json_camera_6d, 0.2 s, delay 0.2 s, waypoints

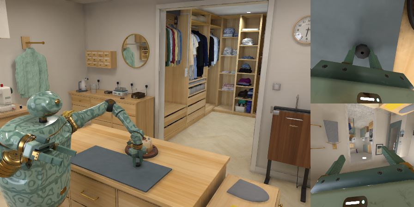R -306 184 830, 95 31 -3, 4 -2 100, 110. L -118 412 1641, -1 97 24, 83 -13 54, 38. Base. Camera 1671, 1 -97 -23
{"right": {"position": [-0.306, 0.184, 0.830], "rotation": [-0.313, 0.949, 0.034, 0.044, -0.021, 0.999], "gripper": 0.110}, "left": {"position": [-0.118, 0.412, 1.641], "rotation": [-0.558, -0.199, 0.806, 0.830, -0.127, 0.543], "gripper": 0.038}, "base": [0.000, 0.000, 0.000]}

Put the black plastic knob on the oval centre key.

{"right": {"position": [-0.306, 0.184, 0.830], "rotation": [-0.318, 0.948, 0.024, 0.038, -0.013, 0.999], "gripper": 0.110}, "left": {"position": [-0.117, 0.360, 1.660], "rotation": [-0.686, -0.175, 0.707, 0.728, -0.159, 0.667], "gripper": 0.026}, "base": [0.000, 0.000, 0.000]}
